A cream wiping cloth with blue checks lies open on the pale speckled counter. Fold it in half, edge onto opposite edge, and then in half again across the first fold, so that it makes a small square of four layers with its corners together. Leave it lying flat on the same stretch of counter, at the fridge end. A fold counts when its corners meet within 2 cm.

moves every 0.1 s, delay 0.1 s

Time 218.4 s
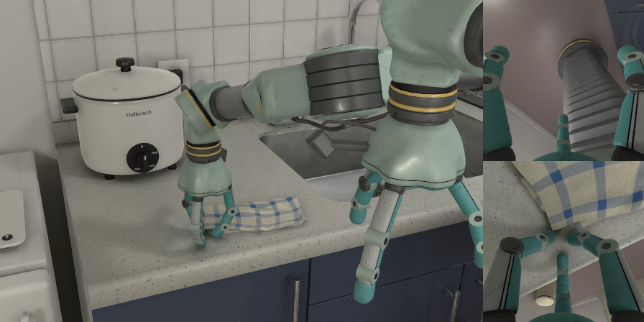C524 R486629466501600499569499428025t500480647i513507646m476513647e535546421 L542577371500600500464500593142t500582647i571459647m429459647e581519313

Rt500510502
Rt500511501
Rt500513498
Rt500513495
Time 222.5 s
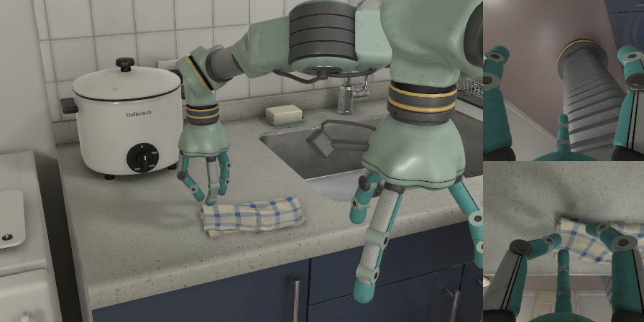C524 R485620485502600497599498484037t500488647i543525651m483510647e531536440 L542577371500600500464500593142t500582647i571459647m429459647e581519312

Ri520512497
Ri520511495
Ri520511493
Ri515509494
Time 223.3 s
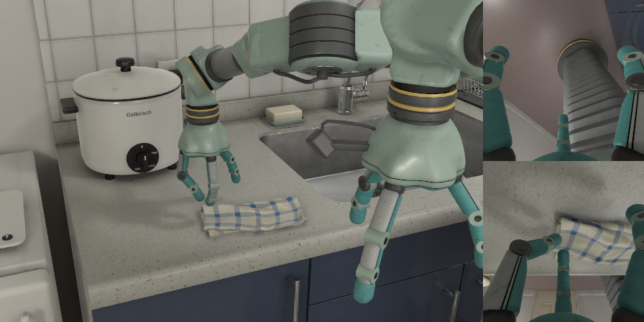C524 R485620485502600497599498484065t500488647i579546642m483510647e531536440 L542577371500600500464500593142t500582647i571459647m429459647e581519312

R503510497i502501499
R503516496502500501500i501501500
R503518496502500501500
R502517497
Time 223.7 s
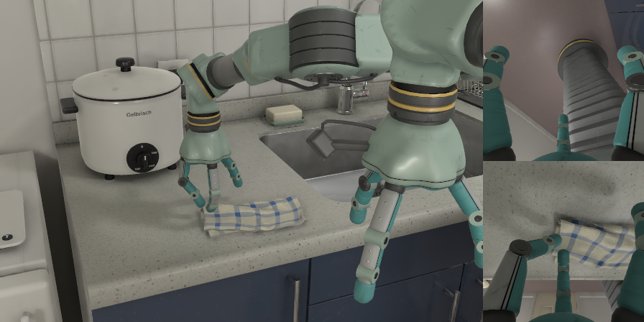C524 R485625484501600498599499484067t500488647i582547641m483509647e531539438 L542577371500600500464500593142t500582647i571459647m429459647e581519312

R502515498
R502511498
R502506499
hold
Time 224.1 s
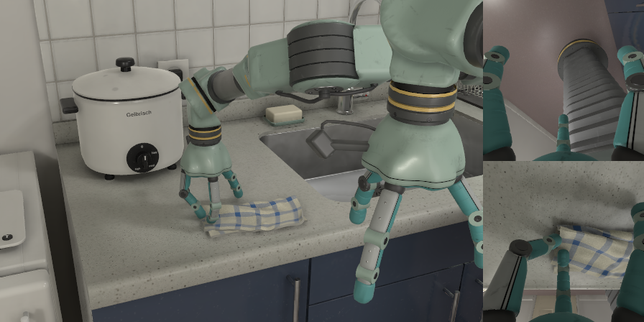C524 R485629484500600499599500484066t500489646i581547641m484509646e530542438 L542577371500600500464500593142t500582647i571459647m429459647e581519312

hold
hold
Rm490506501
Rm489507501
Rm489507501
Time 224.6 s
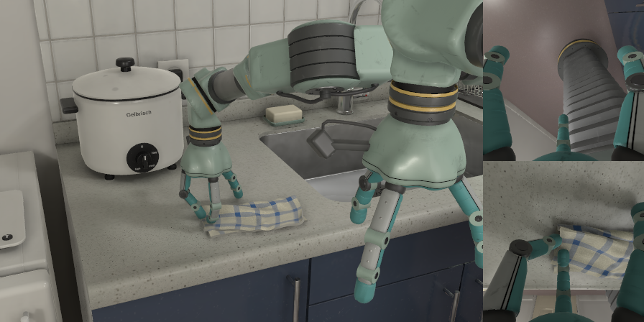C524 R485630484500600499599500484068t500489646i581547641m482510645e530542438 L542577371500600500464500593142t500582647i571459647m429459647e581519313

hold
hold
hold
hold
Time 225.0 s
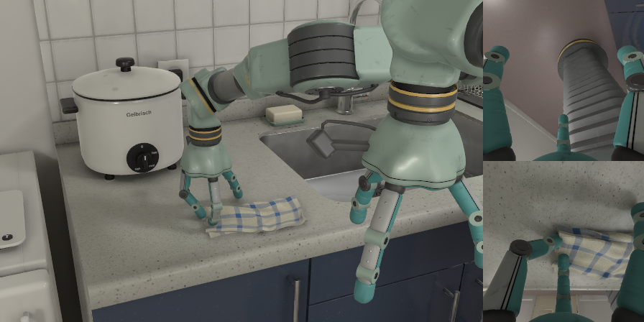C524 R485630484500600499599500484072t500490646i581547641m476514645e530542438 L542577371500600500464500593142t500582647i571459647m429459647e581519313

hold
hold
Rm486508501
hold
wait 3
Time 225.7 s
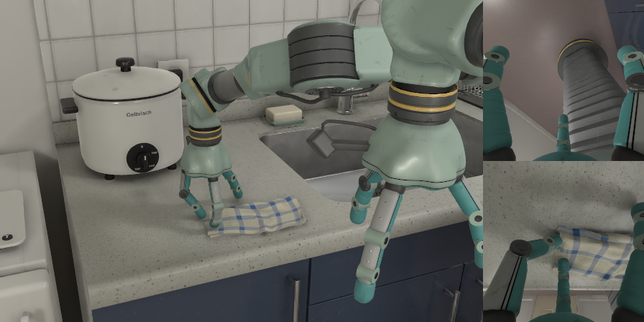C524 R485630484500600499599500484079t500490646i581547641m467519645e530542438 L542577371500600500464500593142t500582647i571459647m429459647e581519312

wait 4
Rm490505501
hold
Rm491505501
hold
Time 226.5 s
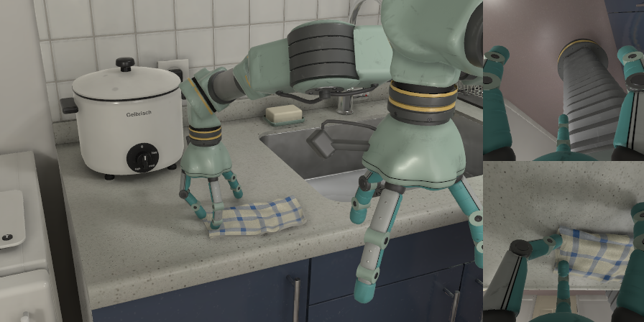C524 R485630484500600499599500484083t500490646i581547641m462522646e530542438 L542577371500600500464500593142t500582647i571459647m429459647e581519312

hold
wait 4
R496500497501499500500
R490500495
R485500493
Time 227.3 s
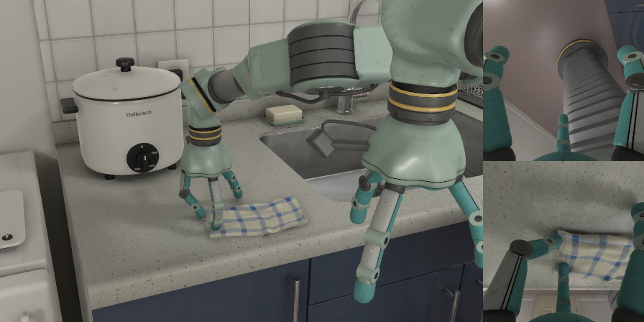C524 R484630484500600499599500485084t500490646i581547641m460524646e530543438 L542577371500600500464500593142t500582647i571459647m429459647e581519312

R483501493
R483501493
R484499494
R489491496
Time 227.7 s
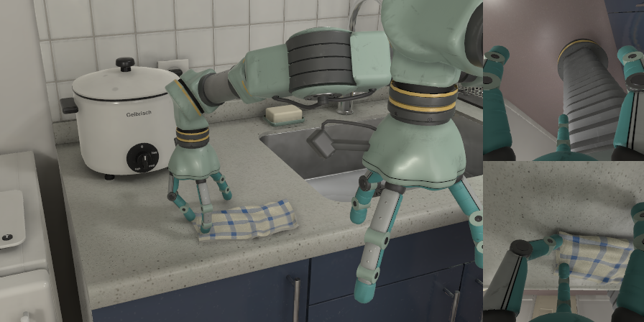C524 R478630482501600499599499485085t500490646i581547641m459525646e530546441 L542577371500600500464500593142t500582647i571459647m429459647e581519312

R495481498
R499472499502500501500
R502470499
R502477499
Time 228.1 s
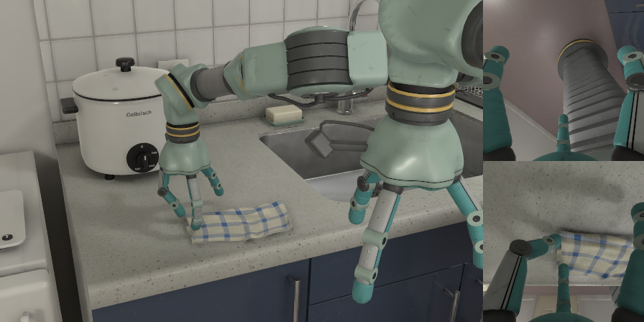C524 R475624481500600500599500485088t500489646i581547641m457525646e530542440 L542577371500600500464500593142t500582647i571459647m429459647e581519312

hold
hold
hold
R502499498500514500500t500485500i485491506m505497500
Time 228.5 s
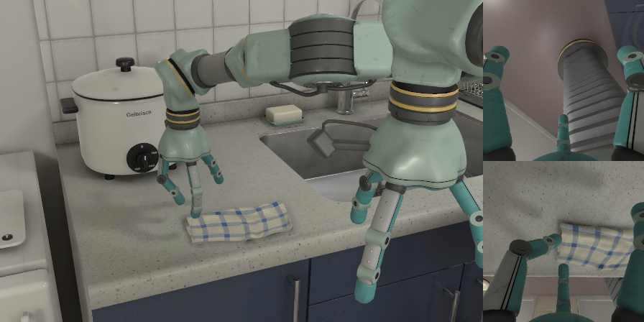C524 R476620481500600501599500485088t500489646i581547641m457525646e530540440 L542577371500600500464500593142t500582647i571459647m429459647e581519312

R502498497499528500500i479488506m510494500
R503498495499538500500m510494500
R502498496500541500500i488493501m510494500
R502498496500542500500i490494500m510494500
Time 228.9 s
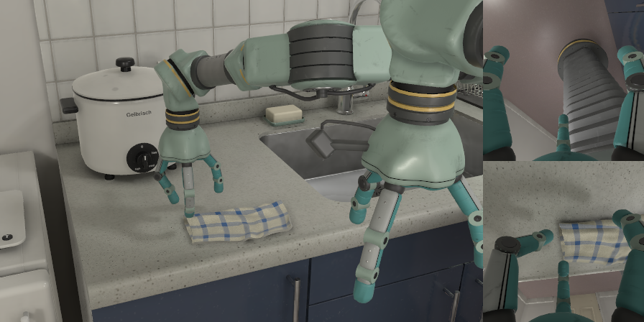C524 R476620480500600500589500455075t500474646i562536647m465520647e530543438 L542577371500600500464500593142t500582647i571459647m429459647e581519312

R502498496500542500500i490494500m510494500
R502498496500542500500i490494500m504498500
R502498496500542500500i490494500m504498500
R503498496500542500500i490494500m503498500
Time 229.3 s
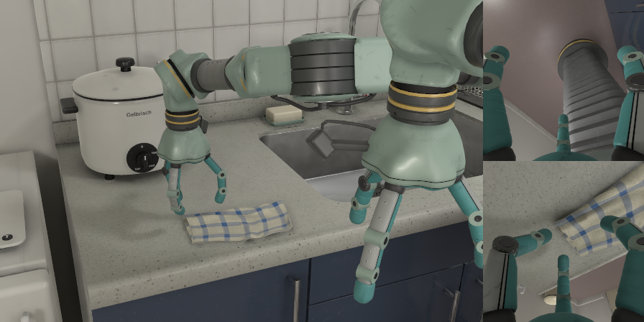C524 R476620479500600500557500418060t500474646i550529647m474515647e531547436 L542577371500600500464500593142t500582647i571459647m429459647e581519312

R502498496500542500500i490494500
R503499496500542500500i490494500
R502499496500542500500i490494500
R502498496500543500500i489494500e502508498
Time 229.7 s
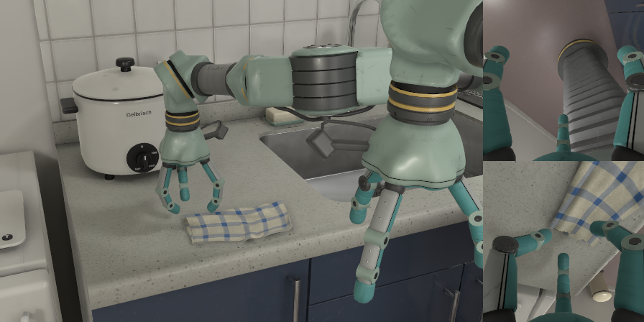C524 R476620478500600500510500401048t500474646i538522647m477513647e531550434 L542577371500600500464500593142t500582647i571459647m429459647e581519312

R502498496500543500500i489494500
R502498496500542500500i489494500
R502498496500542500500t500503499i498499499m504498499
R502498496500542500500t500509497i493496497m510494496
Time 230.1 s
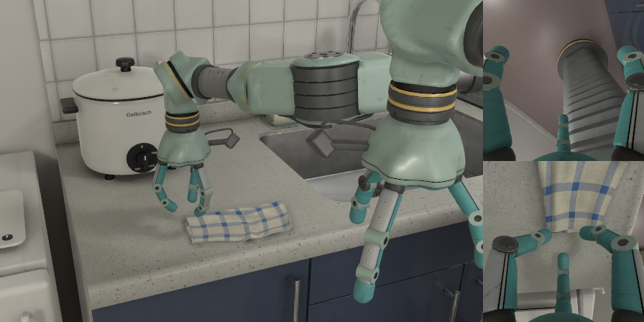C524 R476620477501600500460500408039t500474646i526515647m477513647e531552433 L542577371500600500464500593142t500582647i571459647m429459647e581519312

R502498496500542500500t500501500i498499500m501499500
R503498496500542500500t500502499i492495498m504498498
R502498496500542500500t500495502i499500501m494504502
R502498496500542500500i500500501
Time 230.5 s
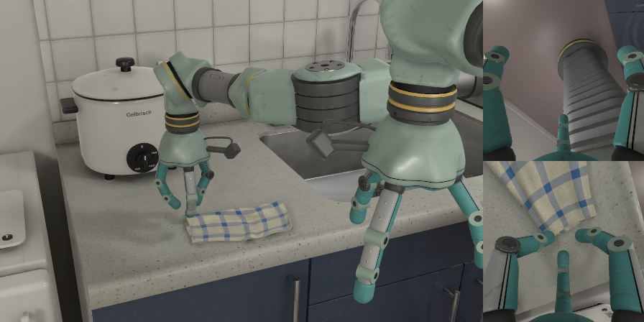C524 R476620475501600500421500439028t500478645i521512645m483510645e532556432 L542577371500600500464500593142t500582647i571459647m429459647e581519312

R502498496500542500500m495503502
R502499496500542500500
R503499496500542500500e502508499
R502498497501542500500e501506500
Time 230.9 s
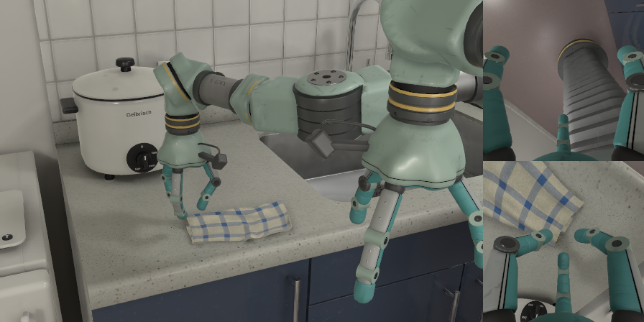C524 R476620474501600500401500484035t500474647i522513646m478513647e533559431 L542577371500600500464500593142t500582647i571459647m429459647e581519312

R502498496501542500500
R502498496500542500500
R503498496500542501500
R502498496500543501500
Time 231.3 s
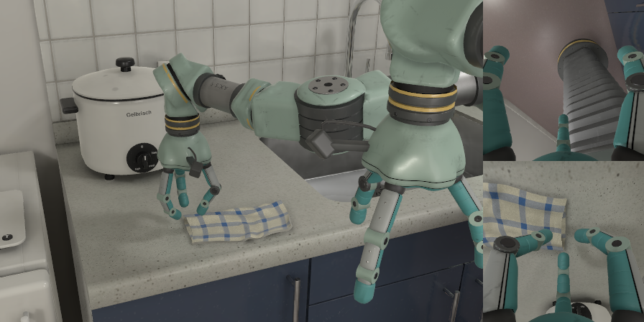C524 R476620473501600500406501534035t500474647i522513646m478513647e533561430 L542577371500600500464500593142t500582647i571459647m429459647e581520312

R502498496500540500500
R502498497500528500500
R502498499500515500500
hold
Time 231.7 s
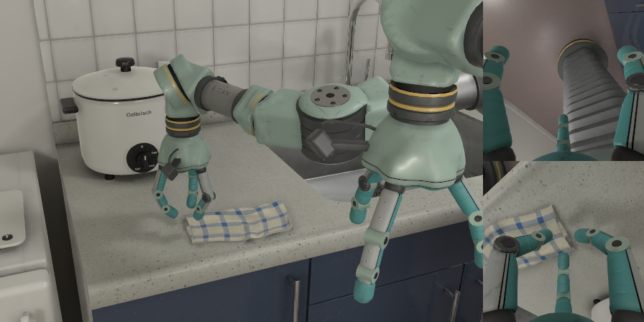C524 R477620472500600500428500569035t500474647i522513646m478513647e534563430 L542577371500600500464500593142t500582647i571459647m429459647e581519312

hold
hold
R502505499
R502513499500499500500
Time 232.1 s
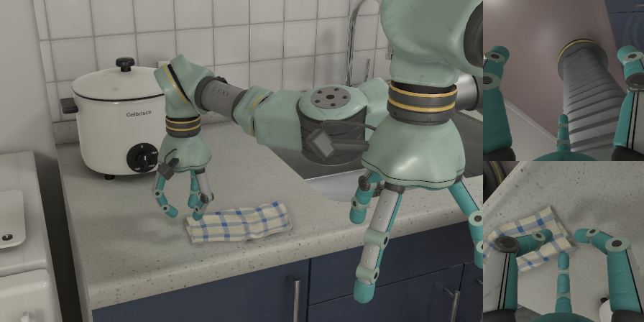C524 R477620472500600500430500571035t500474647i522513646m478513647e534564430 L542577371500600500464500593142t500582647i571459647m429459647e581519312

R502518499
R502518500
R502516499
R502513499
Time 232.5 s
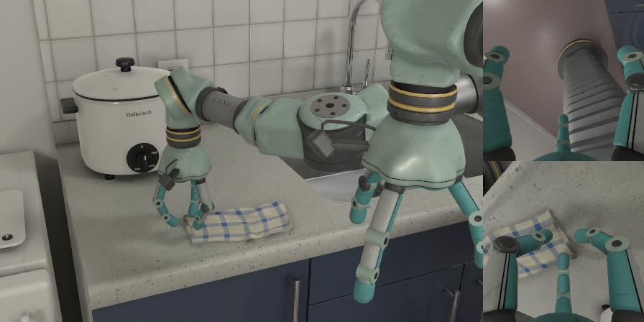C524 R477626472501600500429500571035t500474647i522513646m478513647e534568431 L542577371500600500464500593142t500582647i571459647m429459647e581520312

R502508499
hold
hold
hold
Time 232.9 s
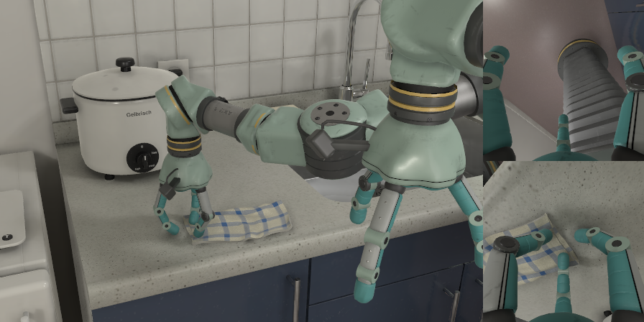C524 R477629472500600500429500571035t500474647i522513646m478513647e535570432 L542577371500600500464500593142t500582647i571459647m429459647e581519312

hold
Rt500499500
R501502499500500501500
hold
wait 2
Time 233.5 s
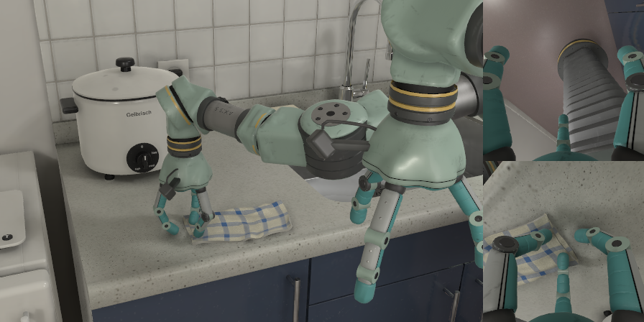C524 R477629472500600500429500571035t500474646i522513646m478512646e535570431 L542577371500600500464500593142t500582647i571459647m429459647e581520313

hold
R503501500t500504500i496498500m504498500
hold
R504501500500501500500t500504500i496498500
R505501500t500504501i496497500m503498501
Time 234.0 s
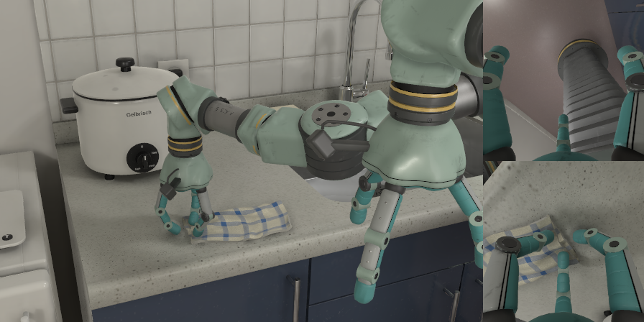C524 R477629472500600500429500571027t500478646i519511647m481511646e535570431 L542577371500600500464500593142t500582647i571459647m429459647e581520313

R505501500i496497500m503498501
R505501500t500504501i496497500m503498501
R505501501t500505500i495498500m504498500
R505501501t500505500i495498500m504497500
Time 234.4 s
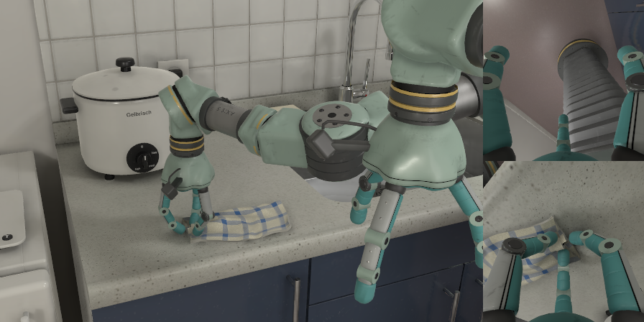C524 R478629472500600500430500571017t500484647i514508647m486509646e535570430 L542577371500600500464500593142t500582647i571459647m429459647e581520313

R505501501t500505500i495498500m504497500
R505501500t500504500i495497500m503498500
R504501500t500504501i495497500m504498501
Rt500504501i495497500m503498501
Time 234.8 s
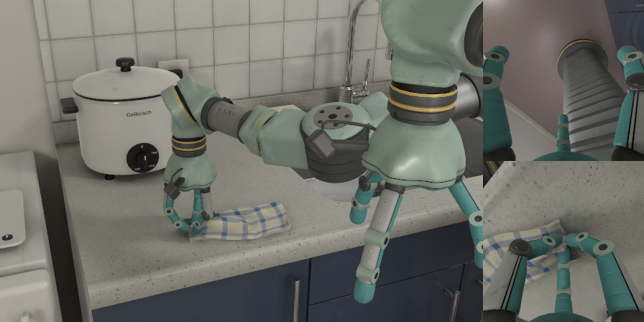C524 R479629472500600500430500571006t500490646i509506647m490507646e535570430 L542577371500600500464500593142t500582647i571459647m429459647e581520313

Rt500504500i494496499m504497500
R503500500499500501500i493496499m501499500
R510490501498500507500t500501499i494496498
R518477501496501514500t500514493i482489488m516490490
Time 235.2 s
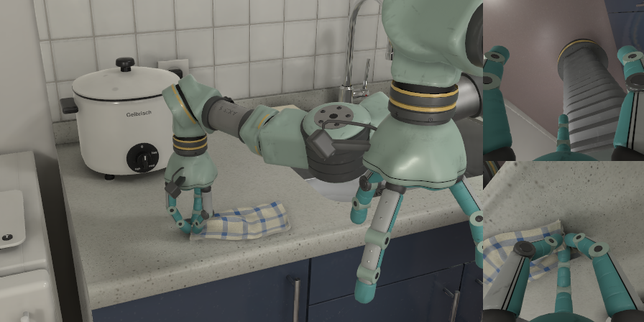C524 R479629472497600499430499571005t500490648i508505649m490507648e536570428 L542577371500600500464500593142t500582647i571459647m429459647e581520313

R526467501495502520500t500525484i470482473m530482476e510485462
R529462501495502523500t500533476i462478460m538478463
R530464501495503524500
R528466501496503523500m537478464
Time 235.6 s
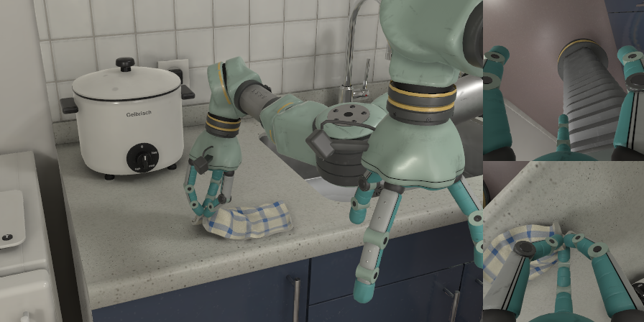C524 R487617473472596494434485573001t500492647i507504648m492506647e539564416 L542577371500600500464500593142t500582647i571459647m429459647e581519312

R520476502497502516500
R511486501m536478465
hold
hold
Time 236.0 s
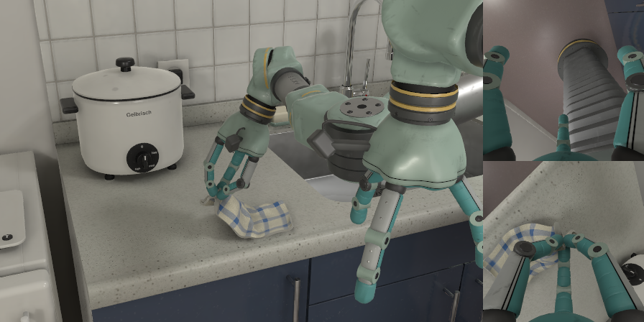C524 R491611473458591492437478575001t500492647i507504648m492506647e540561412 L542577371500600500464500593142t500582647i571459647m429459647e581519313

hold
hold
hold
hold
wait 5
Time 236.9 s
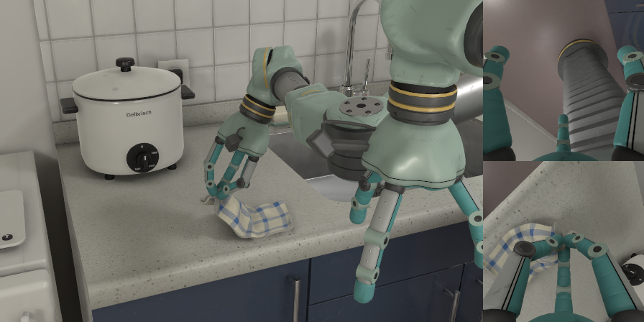C524 R491611473459591492437478575001t500492647i506504648m492506647e540561412 L542577371500600500464500593142t500582647i571459647m429459647e581519313

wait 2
R510500503498501509500
R518501506497502518500
R526503509496503525500
R527503509497503526500
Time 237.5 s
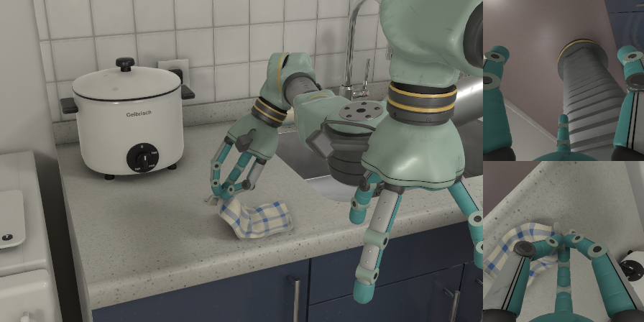C524 R495612474444582490443470577001t500492647i506504648m492506647e541564411 L542577371500600500464500593142t500582647i571459647m429459647e581519313

R527505510497503526500
R526507510498503526500
R526508510498503527500
R525508509499503525500
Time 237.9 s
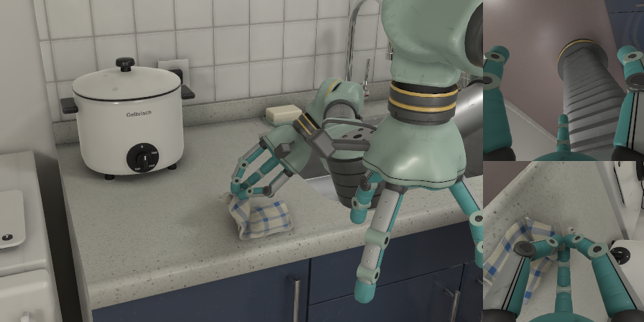C524 R503614477421561491457457580001t500492647i506504648m492506647e544576413 L542577371500600500464500593142t500582647i571459647m429459647e581519313

R519505507500502518500
hold
hold
hold
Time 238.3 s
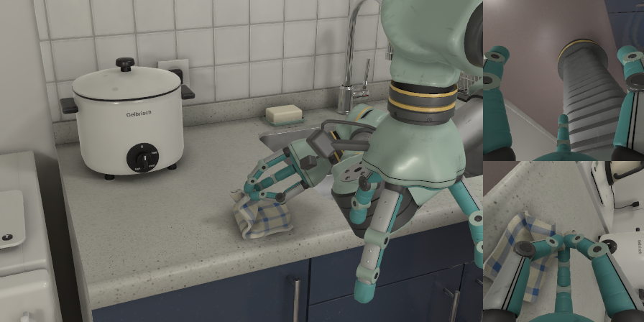C524 R507615479413548493466451580001t500492647i506504648m492506647e547585415 L542577371500600500464500593142t500582647i571459647m429459647e581520313

hold
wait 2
R509501502500501503500
R517504504500501506500
R522508506499502508500
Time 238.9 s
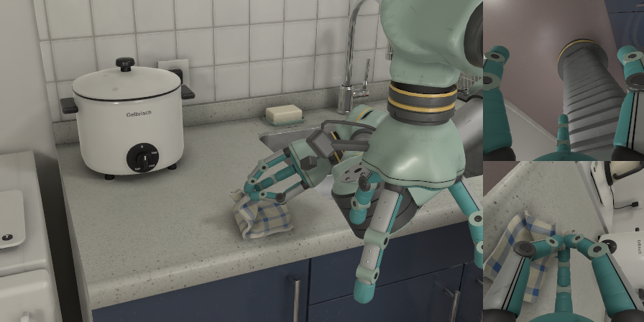C524 R508616480412547493467450580001t500492647i506504648m492506647e548587416 L542577371500600500464500593142t500582647i571459647m429459647e581520313

R523509506499501509500
R521509505500501508500
R520509505500501508500
R519510504500501507500
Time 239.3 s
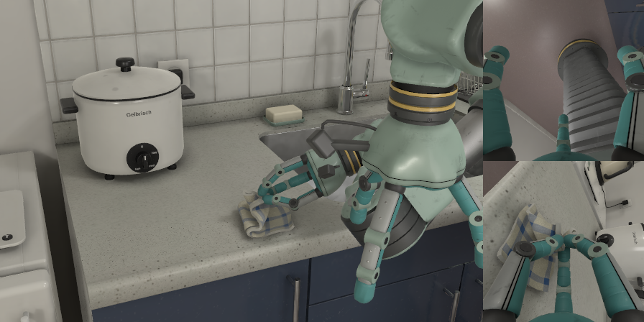C524 R515619481408538494473448581001t500492647i506504648m492506647e553596418 L542577371500600500464500593142t500582647i571459647m429459647e581520313

R518510504500501507500
R513507503
hold
hold
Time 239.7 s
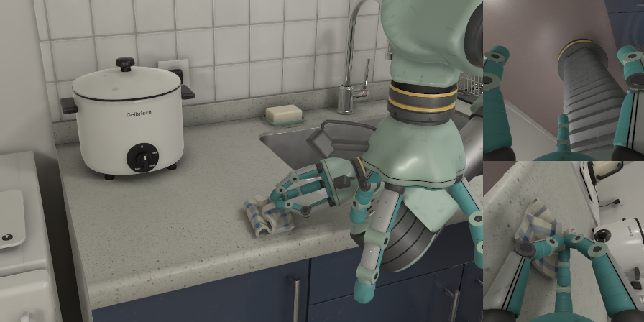C524 R520622483405531495478446581001t500492647i506504648m492506647e556601419 L542577371500600500464500593142t500582647i571459647m429459647e581520313

hold
hold
R497493499499498500500
R492488500499496499500
R488485500499495498500
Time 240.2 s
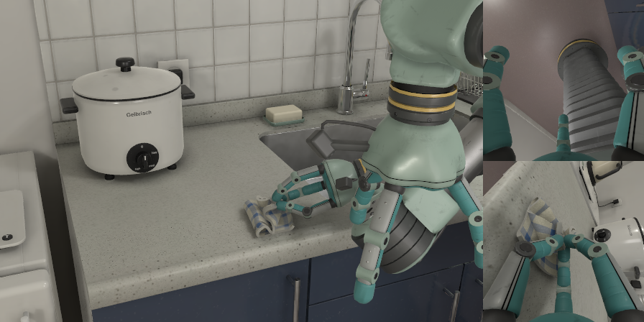C524 R520621483405531494477446581001t500492647i506504648m492506647e556602420 L542577371500600500464500593142t500582647i571459647m429459647e581520313

R486486500498494498500
R484489499497493498500
R484492499497493498500
R489495499498495499500
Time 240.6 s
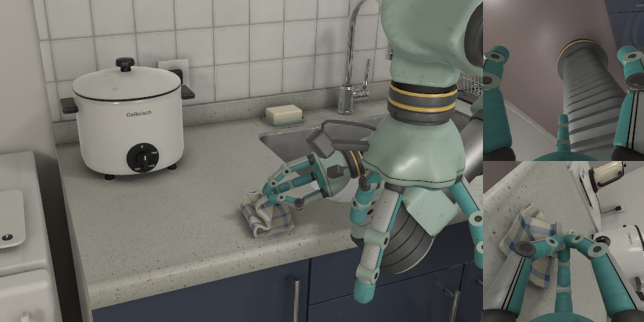C524 R514618482407534486470449581001t500492647i506504648m492506647e556604423 L542577371500600500464500593142t500582647i571459647m429459647e581520313

R495497499
hold
hold
hold
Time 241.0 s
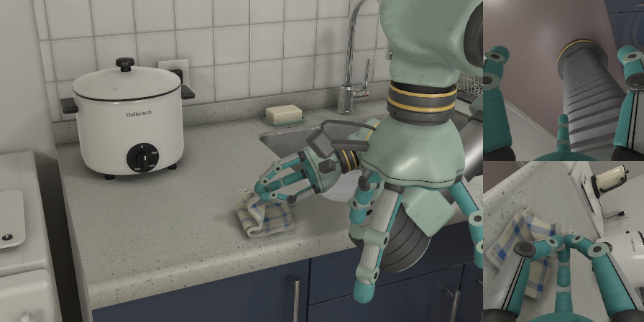C524 R512617482408534483467450580001t500492647i506504648m492506647e556604424 L542577371500600500464500593142t500582647i571459647m429459647e581520313

R503502500500499500500
R505506501
R507510501501498500500
R507510501
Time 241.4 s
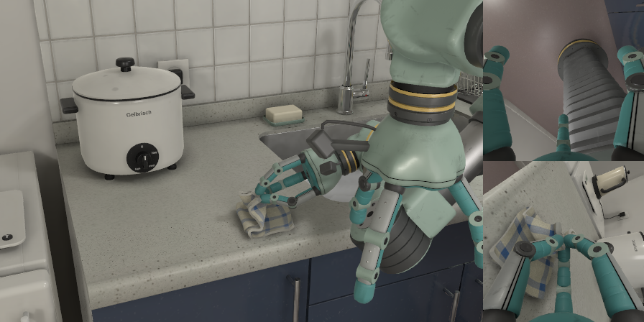C524 R513619482408534481466450580001t500492647i506504648m492506647e557605425 L542577371500600500464500593142t500582647i571459647m429459647e581520313

R507511501
R507510501500499500500
R505507501
hold
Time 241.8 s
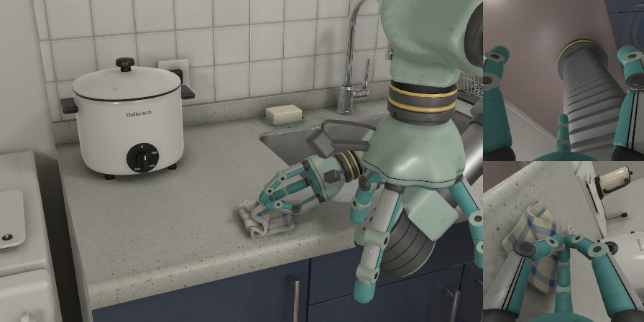C524 R515623483408534480464450579001t500492647i506504648m492506647e559608426 L542577371500600500464500593142t500582647i571459647m429459647e581520313

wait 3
Ri463478462
R502498500500501500500t500525483i469482471m530482474
Rt500507493i488493488m512492490
Rt500492499i507503498m495502499
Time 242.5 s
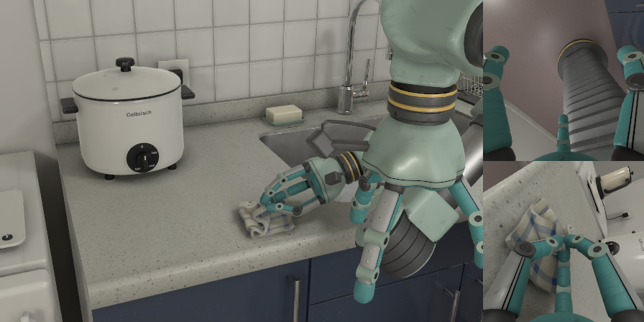C524 R515624483408534481465450579001t500492647i506504648m492506647e559607425 L542577371500600500464500593142t500582647i571459647m429459647e581520313

R503498500t500488500i511506499m491504500
Rt500488501i513507500m490506501
R504498501t500493501i508505501m493504501
R504498501t500499501i503502501m497501501
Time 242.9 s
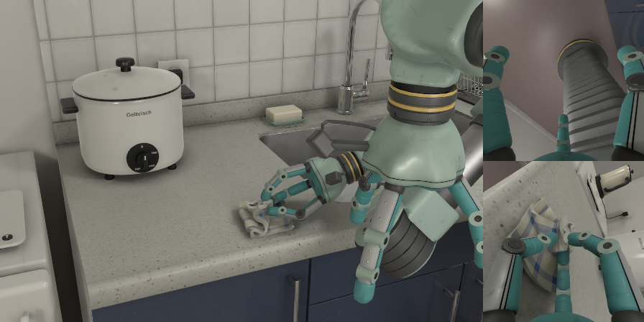C524 R515623483408534481465450579020t500481646i515509646m485509646e559608426 L542577371500600500464500593142t500582647i571459647m429459647e581520313

Rt500501500m501500500
Rt500505498i494497498m506496498
Rt500509496i489493495m512493495
Ri490494495m510494495
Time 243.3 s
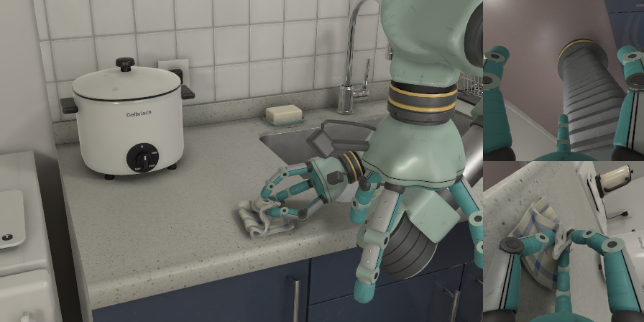C524 R516623483408534481465450579020t500482646i516509646m485508646e559608426 L542577371500600500464500593142t500582647i571459647m429459647e581520313

Rt500503499i496498498m504498498
Rt500499501i501501501m499501501
Rt500498502i503502502m497502502
Rt500498501i504502502m497502502
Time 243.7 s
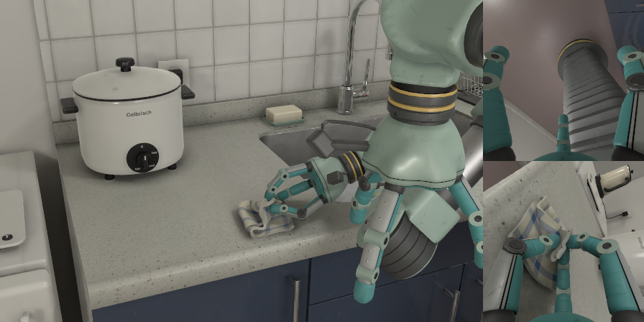C524 R516623483408534481465450579008t500486644i510506643m491505643e559608426 L542577371500600500464500593142t500582647i571459647m429459647e581520313

Rt500498501m497502502
Ri502501502
Rt500499501i502501501m498501501
Ri501501501
hold
R502498499t500499500i501501500m499501500
